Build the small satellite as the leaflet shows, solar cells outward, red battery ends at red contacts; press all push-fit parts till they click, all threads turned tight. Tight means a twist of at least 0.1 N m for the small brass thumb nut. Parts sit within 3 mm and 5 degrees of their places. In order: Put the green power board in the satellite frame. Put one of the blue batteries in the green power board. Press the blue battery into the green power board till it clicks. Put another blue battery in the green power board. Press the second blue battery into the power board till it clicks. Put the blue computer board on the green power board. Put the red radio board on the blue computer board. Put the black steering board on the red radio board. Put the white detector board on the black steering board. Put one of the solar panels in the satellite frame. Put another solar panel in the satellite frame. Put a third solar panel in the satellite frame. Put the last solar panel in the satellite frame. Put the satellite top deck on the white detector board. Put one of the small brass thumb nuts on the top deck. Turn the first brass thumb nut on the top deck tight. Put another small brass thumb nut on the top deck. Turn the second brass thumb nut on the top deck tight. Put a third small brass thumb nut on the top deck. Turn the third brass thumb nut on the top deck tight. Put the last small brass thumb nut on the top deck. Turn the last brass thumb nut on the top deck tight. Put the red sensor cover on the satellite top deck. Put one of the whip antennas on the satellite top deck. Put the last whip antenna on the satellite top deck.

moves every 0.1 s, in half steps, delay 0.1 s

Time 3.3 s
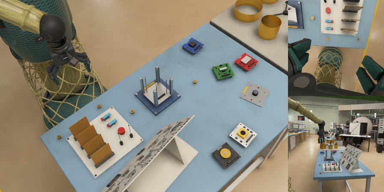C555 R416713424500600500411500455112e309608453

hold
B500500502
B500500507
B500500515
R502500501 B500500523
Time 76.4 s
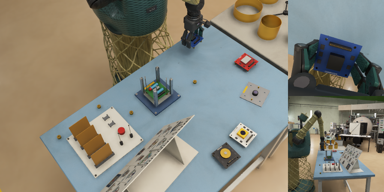C555 R539770520500600501431501428083e474614495

R439436405501506503500e360490436
R433448399e365496446
R431454395499504502500e366502455
R431456395499506502500e368506463
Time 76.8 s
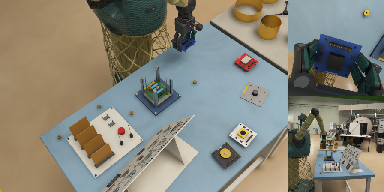C555 R527759502500600502429501430083e451613484

R431456395499506502500e372510471
R430454394e374514479
R430454394498504503500e379518485
R431456395498506503500e387520491
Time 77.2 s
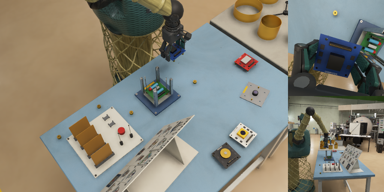C555 R512749479500600502426501432083e422616477

R436458398499506502500e400522494
R440464403499504502500e415522497
R447494418498504503500e442524492
R456526434e470524484
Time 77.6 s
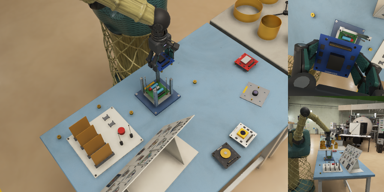C555 R497742456500600502424501435083e396623474

R475542459e495518482
R491542482e511510483
R499526497
hold
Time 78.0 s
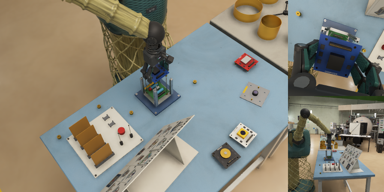C555 R494750451499600501424500436083e396626470

R499500502
hold
hold
R502500501501502498500
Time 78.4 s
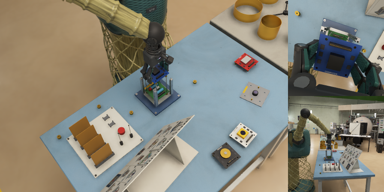C555 R494750451499600501423500436083e396626470

R501502503
R499506502
R500510500
R502510501
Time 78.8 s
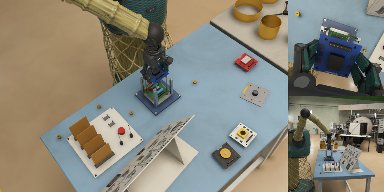C555 R494751451500600501423501436083e396626470

R502510501
R502510501
R500510500
R500510500
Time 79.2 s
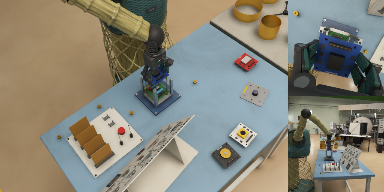C555 R494753451500600502423501436083e397626469

R502506501
R502502501498500499500
hold
hold
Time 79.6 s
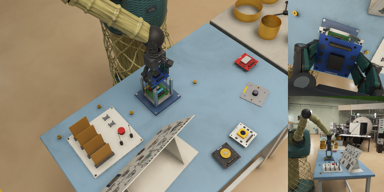C555 R494755451500600501423501436083e398626469

R500518500
R500538500e518512481
R502552501e524516475
R500558500e531516475
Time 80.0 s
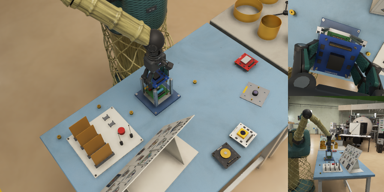C555 R494760451500600501423501436083e400627467

R499562502e536516476
R501560503e536516476
R501554503e534516479
R500544500
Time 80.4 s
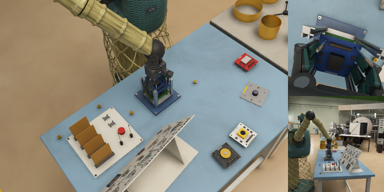C555 R494775451500600501423500436083e409632460

R500532500
R500522500
R499518502
R499518502
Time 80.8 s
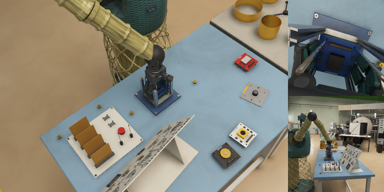C555 R494779451500600501423500436083e413633459

R500520500
hold
R499510502
R499502502
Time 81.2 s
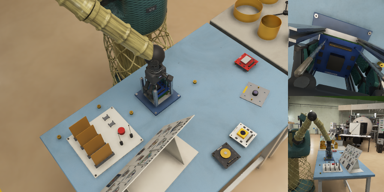C555 R494779451500600500423500436083e413633459

R499500502
hold
hold
R501500503502500501510
hold
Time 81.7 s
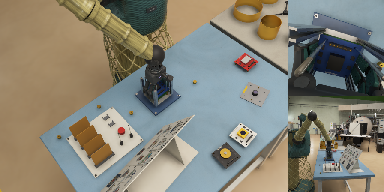C555 R494779451500600500423500436083e413633459

hold
hold
hold
hold
R500478500e481496506
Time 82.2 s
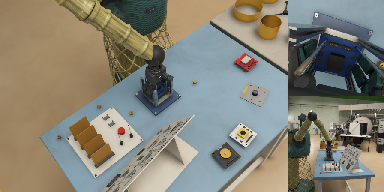C555 R494779451500600501423501436093e413633459

R500452500e464488517
R500422500e451478529
R502402501e444472539
R502390501e441472544
